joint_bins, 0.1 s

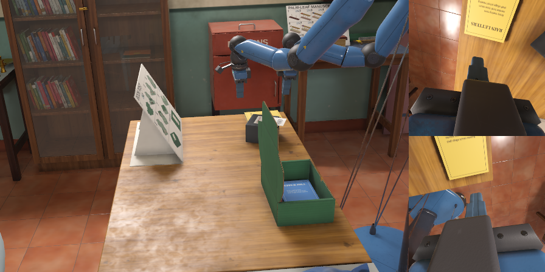R joints -28 21 83 -6 -99 -25, 534 2 118, 13 -5 -99, 78 -61 14, 0. L joints -3 35 61 7 -90 -125, 654 159 118, 9 -12 -99, -78 61 -14, 0. Torso joints 737. Base. Camera -669 1566 788, 68 -61 -41, -68 -73 -4

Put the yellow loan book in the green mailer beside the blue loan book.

128 127 119 128 139 129 0 128 129 115 128 140 127 0 128 128 128 128
